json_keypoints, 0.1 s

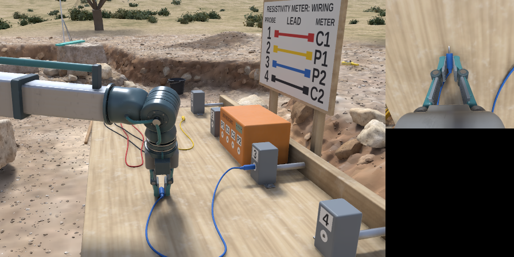R 769 -181 19, 4 34 -94, 99 -11 0, 12. Base. Camera 654 -941 411, 23 92 -30, 97 -24 0
{"arm": {"points": [764.8, -222.4, 131.7, 753.7, -179.5, 19.0, 785.1, -183.1, 19.0]}, "base": [0.0, 0.0, 0.000]}

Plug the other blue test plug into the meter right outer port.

{"arm": {"points": [768.5, -218.3, 145.2, 764.1, -176.0, 32.5, 783.9, -178.7, 32.5]}}
